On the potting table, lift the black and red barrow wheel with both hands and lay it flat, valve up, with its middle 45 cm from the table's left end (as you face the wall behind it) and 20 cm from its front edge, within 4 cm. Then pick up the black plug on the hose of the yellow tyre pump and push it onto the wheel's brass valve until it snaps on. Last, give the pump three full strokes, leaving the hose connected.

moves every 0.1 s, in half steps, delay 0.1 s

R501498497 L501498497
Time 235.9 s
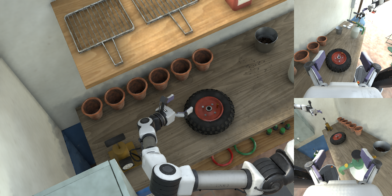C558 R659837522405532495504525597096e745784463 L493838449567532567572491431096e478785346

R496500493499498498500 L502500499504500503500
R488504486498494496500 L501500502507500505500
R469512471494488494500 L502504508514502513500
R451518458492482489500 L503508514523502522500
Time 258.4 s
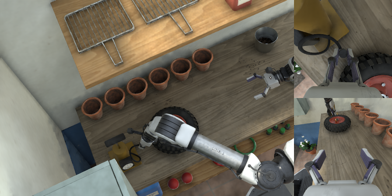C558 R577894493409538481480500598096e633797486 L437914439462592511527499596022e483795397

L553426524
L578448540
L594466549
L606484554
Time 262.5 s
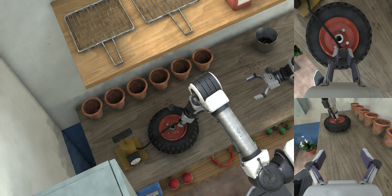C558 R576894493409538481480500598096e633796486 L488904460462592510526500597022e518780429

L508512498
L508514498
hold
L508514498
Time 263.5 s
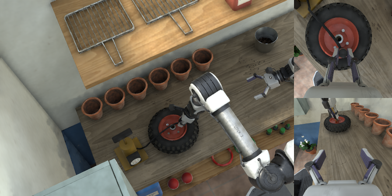C558 R576894493409538481480500598096e633797486 L488905460462592511526500597022e518780429

L508490498
hold
hold
L508490498
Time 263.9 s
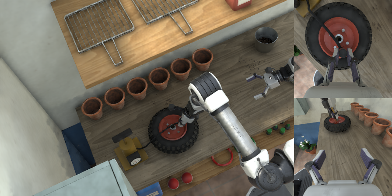C558 R576894493409538481480500598096e633796486 L488905460462592510526500597022e518780429

hold
L505496497500500500500
hold
hold
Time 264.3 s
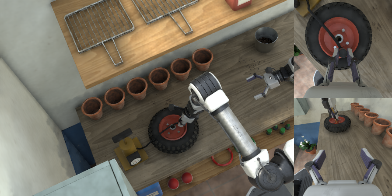C558 R577894493409538481480500598096e633796486 L488905460462592510526500597022e518780429

hold
L504498498
hold
hold
hold
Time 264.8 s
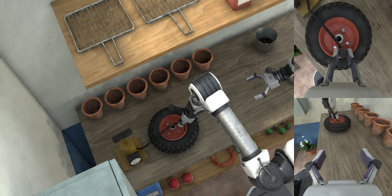C558 R577894493409538481480500598096e633796486 L488905460463592510526500597022e518780429

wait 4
L504498498500500500522
hold
hold
hold
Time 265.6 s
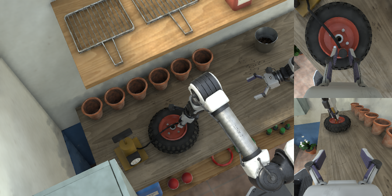C558 R577894493409538481480500598096e633796486 L488905460463592510526500597045e518780429

L503498496
L503484496
L504466495501502502500
L498440492
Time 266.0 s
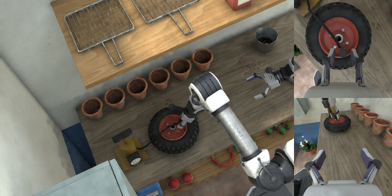C558 R577894493409538481480500598096e633796486 L488902460463592511526500597044e518778428

L486424487500500504500
L461414478500496509500
L438416469503496514500
L418422462504494516500
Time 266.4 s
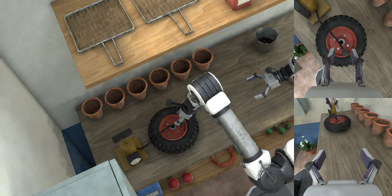C558 R577894493409537481480500598096e633797486 L482887457458590511525500597044e515767417

L409424458503494519500
L404422456504494520500
L406422455502494521460
L403424454504494520460
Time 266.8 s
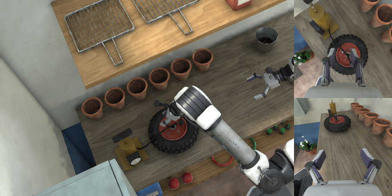C558 R576894493409538481480500598096e633797486 L465873449448585513522499597043e503762399

L403428454503494519460
L398438453501496515473
L395448452
L392464451499498507500
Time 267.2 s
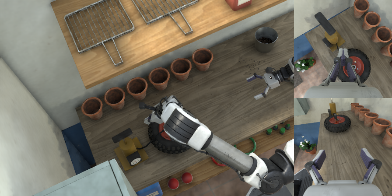C558 R577894493409538481480500598096e633797486 L446862441441580513520500598000e492763378

L395476452500498504500
L400488453
L408496456
L431500464
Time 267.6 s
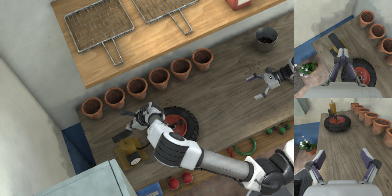C558 R576894493409538481480500598096e633797486 L427859433440579512520500598000e484772364

L452502474
L475500486
hold
hold
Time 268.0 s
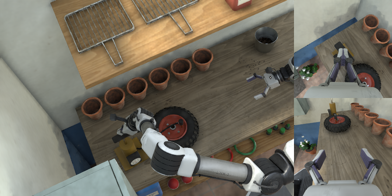C558 R577894493409538481480500598096e633797486 L420860429440579512520500598000e482775361

L504496498
hold
L501504502
L498518510
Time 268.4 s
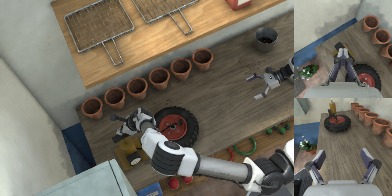C558 R577894493409538481480500598096e633797486 L420860429440579512520500598000e482775362

L497536515
L498552510
L502564504
L504570498
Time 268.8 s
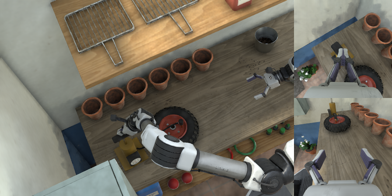C558 R577894493409538481480500598096e633797486 L419869432439579512519500598000e481778369

L504572495
L504574495
L504568495
L504556495
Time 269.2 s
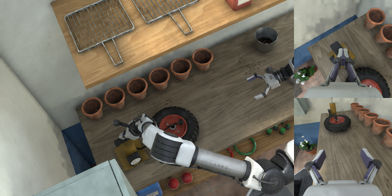C558 R577894493409538481480500598096e633797486 L419880432438578513520500598000e479783375

L504540495
L504528495
L504518495
L504514495
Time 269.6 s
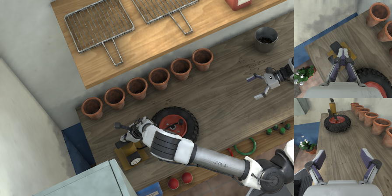C558 R577894493409538481480500598096e633797486 L419885432439578512520500598000e479785377

L505512497
L505512497
L505512497
L504512495
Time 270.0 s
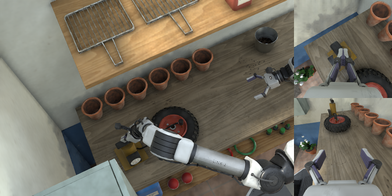C558 R577894493409538481480500598096e633797486 L419886432439578512519500598000e479786378

hold
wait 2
L504510495
L504512495
hold
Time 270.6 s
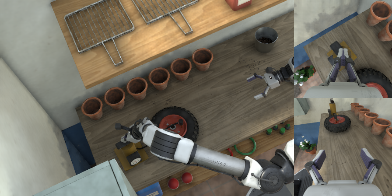C558 R577894493409538481480500598096e633797486 L419887432439578512520500598000e479786379

hold
L504482495
L504450495
L504412495
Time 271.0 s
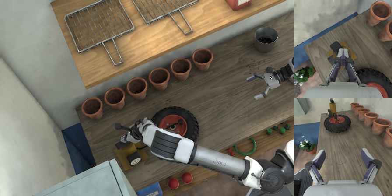C558 R577894493409538481480500598096e633797486 L419885432439578512520500598000e479784376

L503396496
L504408498
L502434499
L502464499
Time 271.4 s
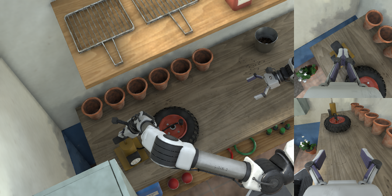C558 R577893493409538481480500598096e633797486 L420868431440579512520500598000e481777368

L500490500
L504524498
L504552498
L504568498
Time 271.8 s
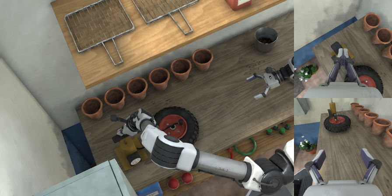C558 R577894493409538481480500598096e633797486 L419869432439579512520500598000e481778369

L504576498
L504576498
L504568498
L503554496
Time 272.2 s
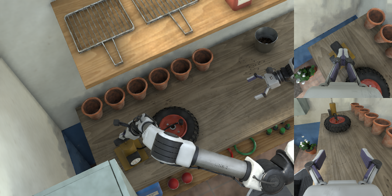C558 R577893493409538481480500598096e633797486 L419880432438578512519500598000e479783376

L503542496
L503530496
L504522498
hold
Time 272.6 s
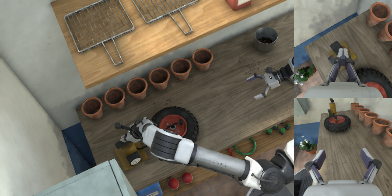C558 R577894493409538481480500598096e633797486 L419886432439578512519500598000e479786378

L504512498
hold
hold
L504480498
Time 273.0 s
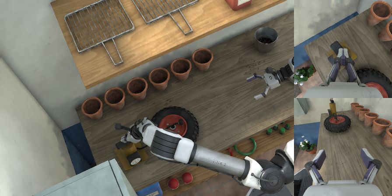C558 R577894493409538481480500598096e633797486 L419887432439578512519500598000e479786379

L504450498
L504414498
L503400496
L504408498
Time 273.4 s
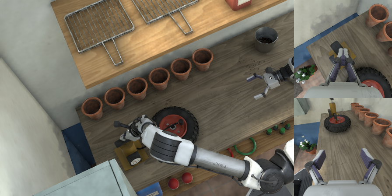C558 R576894493409538481480500598096e633797486 L420877432440579512520500598000e480780371

L502432499
L502466499
L502490499
L504524498
